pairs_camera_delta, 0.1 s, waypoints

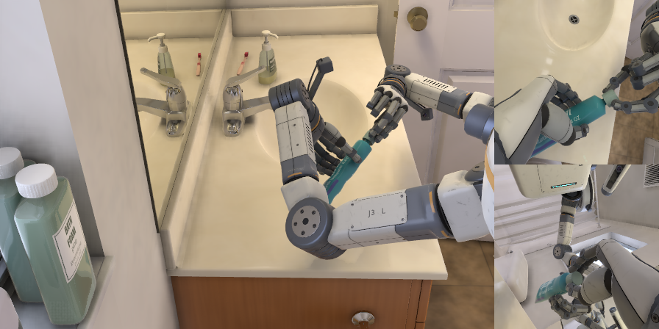R 259 -58 1200, -60 75 -27, 21 -18 -96, 17, tips 14 30 124, 23 60 125, 6 64 125, -10 43 56, -22 42 51. L 206 -13 1182, 79 57 21, 29 -5 -95, 36, tips 14 -21 124, 20 -70 125, 3 -72 126, -12 -73 122, -28 -69 109. Camera 820, -5 -83 -56

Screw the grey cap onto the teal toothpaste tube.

R: position x=+0 y=+0 z=-2 rotation rx=-15.1 ry=+18.1 rz=-6.8 grip=-15 thumb thumb_x=+2 thumb_y=+11 thumb_z=-3 index index_x=+0 index_y=-4 index_z=-1 middle middle_x=+0 middle_y=-7 middle_z=-2 ring ring_x=+0 ring_y=+0 ring_z=+0 little little_x=+1 little_y=-1 little_z=+1 | L: position x=+1 y=-1 z=+0 rotation rx=+0.1 ry=+0.1 rz=+0.1 grip=-14 thumb thumb_x=+2 thumb_y=-35 thumb_z=-12 index index_x=+0 index_y=+20 index_z=-6 middle middle_x=+1 middle_y=+11 middle_z=-3 ring ring_x=+0 ring_y=+5 ring_z=-1 little little_x=+0 little_y=+1 little_z=+1
